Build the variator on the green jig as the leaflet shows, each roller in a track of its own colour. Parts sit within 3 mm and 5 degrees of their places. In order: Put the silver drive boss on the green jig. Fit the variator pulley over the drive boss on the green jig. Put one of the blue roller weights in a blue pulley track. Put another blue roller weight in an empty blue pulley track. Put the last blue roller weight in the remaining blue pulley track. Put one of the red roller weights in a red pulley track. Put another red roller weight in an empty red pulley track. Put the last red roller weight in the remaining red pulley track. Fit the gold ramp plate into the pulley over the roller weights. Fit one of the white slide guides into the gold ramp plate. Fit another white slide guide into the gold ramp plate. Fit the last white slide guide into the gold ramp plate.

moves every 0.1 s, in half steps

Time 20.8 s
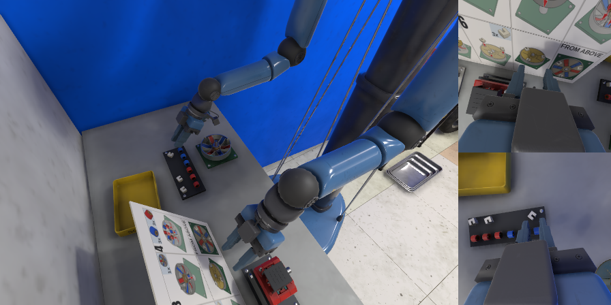C550 R450655392444578471454500589021e552593446 L500639290447579468449501586040e600594349

hold
R500502500
hold
hold
R500510500
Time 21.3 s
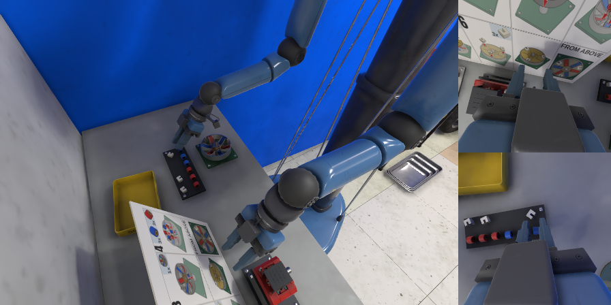C550 R450657392444578471455500589021e552593446 L500639290447579468449501586040e600594349

R500518500
R500518500
R500512500500500500486
R500506500
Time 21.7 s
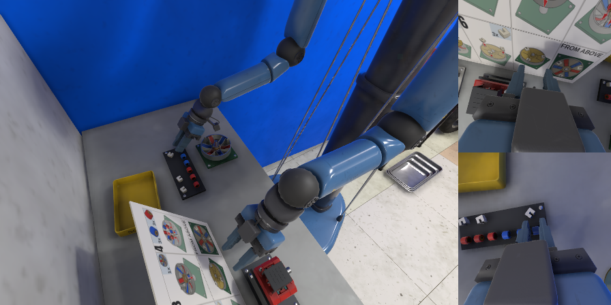C550 R450660392444578471455500589021e551593446 L500639290447579468449501586040e600594349

hold
hold
hold
hold
R500496500
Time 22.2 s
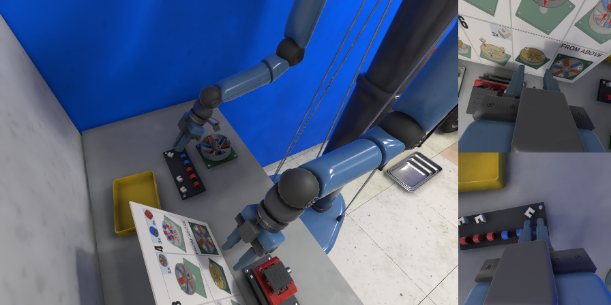C550 R450661392444578471455500589013e551593446 L500639290447579468449501586040e600594349

R501474499504492499500
R506452497509480497500
R518440493517458492500
R534444489523434486500
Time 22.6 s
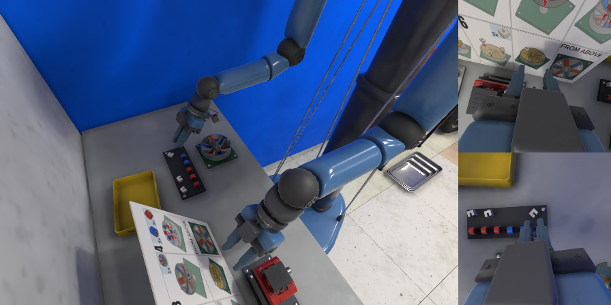C550 R452652392452582468440496580013e551593446 L500639290447579468449501586040e600594349

R555458485520422486500
R574476484516418487500
R584492486513418490500
R586498488507416490500
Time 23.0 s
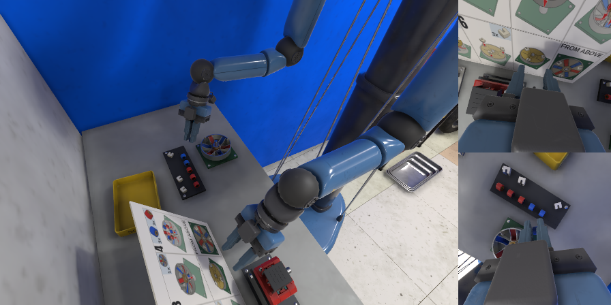C550 R466646389481589459405494532013e550593446 L500639290447579468449501586040e600594349

R588502490502416490500
R586502491494416491500
R582512493490422493500
R574522495489436494500
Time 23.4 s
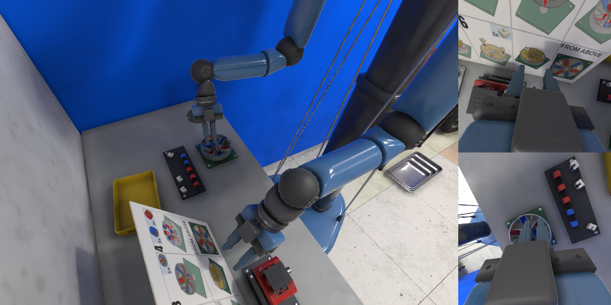C550 R485647387513589455404499471013e550593446 L500639290447579468449501586040e600594349

R545530498492462494500
R517534500497486497500
R503522500
hold
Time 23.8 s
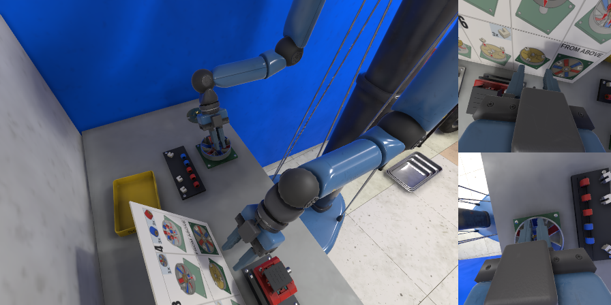C550 R491653386523586455411500455013e549593446 L500639290447579468449501586040e600594349

hold
R500500500
R500502500
R500514500
R499524501499498501500
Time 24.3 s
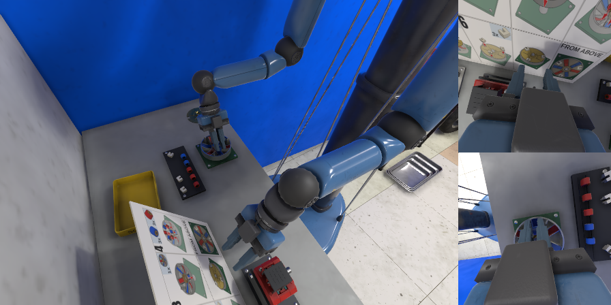C550 R491654386523587455411500455013e549593446 L500639290447579468449501586040e600594349

R499524501
R500516500500500500510
R500508500500500500506
hold
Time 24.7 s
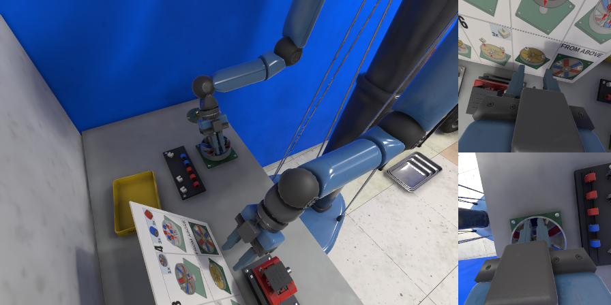C550 R490658386523586455411500454013e548593446 L500639290447579468449501586040e600594349

hold
hold
hold
R501496501
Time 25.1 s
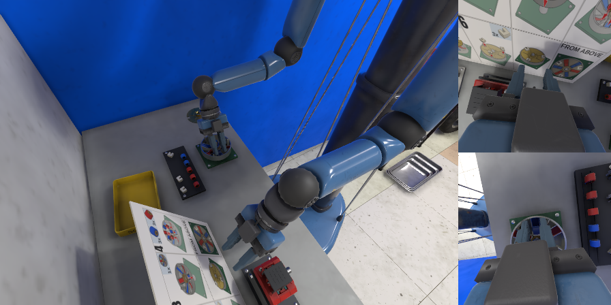C550 R490658386523586455411499454023e548593446 L500639290447579468449501586040e600594349

R500474500500502500500
R496452499503508500500
R473452495508532500500
R449464494516560502500
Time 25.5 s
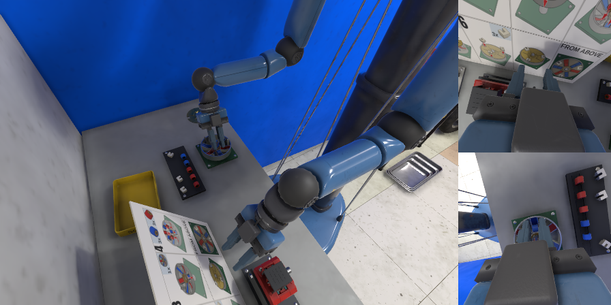C550 R488651386518588456407501464019e550593446 L500639290447579468449501586040e600594349

R434478492514574503500
R429492493511578503500
R428498495507580504503
R429500496501582507500
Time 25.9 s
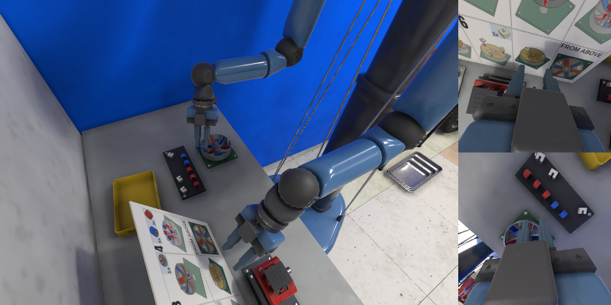C550 R473648385491592461402499522019e549593445 L500639290447579468449501586040e600594349

R431504498494582508500
R434508500490580510500
R441520502486580511500
R449530502484574513500
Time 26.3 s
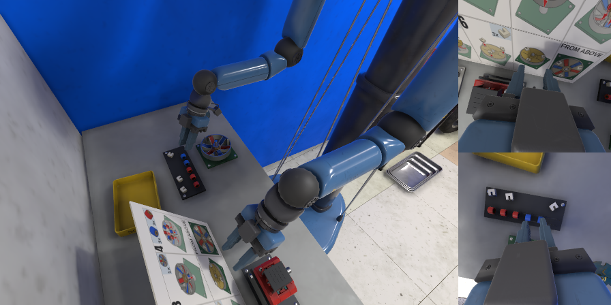C550 R458650385463588470433497574022e548593443 L500639290447579468449501586040e600594349

R467536501487552510500
R484536501491528506500
R497524503494512503500
R501508501499504501500
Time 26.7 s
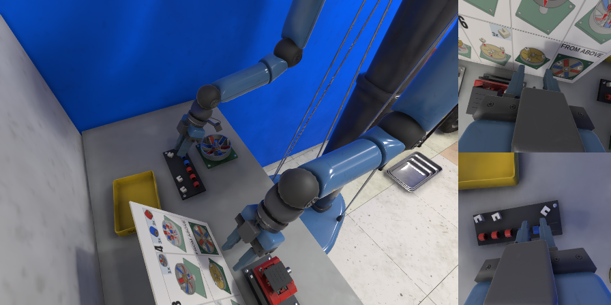C550 R453657385451584475454501589022e548592442 L500639290447579468449501586040e600594349

hold
hold
R499510499
R497518497
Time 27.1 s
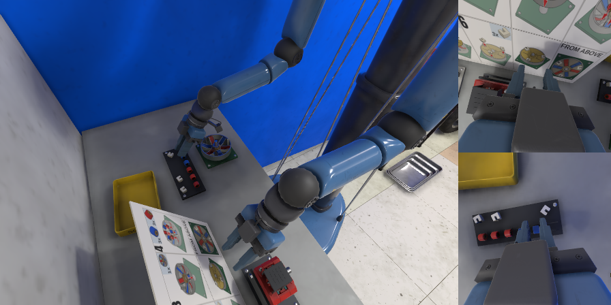C550 R454658385451584475455500589022e548592442 L500639290447579468449501586040e600594349

R499518499
R500512500500500500485
R500506500
hold
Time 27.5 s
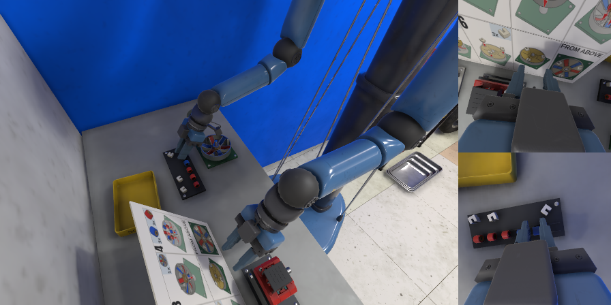C550 R453661384451584475455500589022e547592441 L500639290447579468449501586040e600594349

hold
hold
hold
R500494500
R499474501500504500500
